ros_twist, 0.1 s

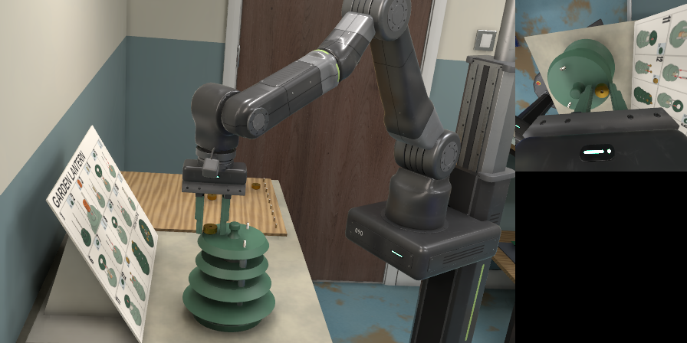R 674 39 994, 0 0 -100, 85 -52 0, 31. Base. Camera 1223 917 1478, -56 -76 -34, -82 56 9

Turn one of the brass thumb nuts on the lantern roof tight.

twist: {linear: {x: 0.002, y: -0.004, z: 0.002}, angular: {x: -0.02, y: -0.03, z: 2.11}}
gripper: {position: 0.032}
cmd_vel: {linear: {x: 0.000, y: 0.000}, angular: {z: 0.00}}
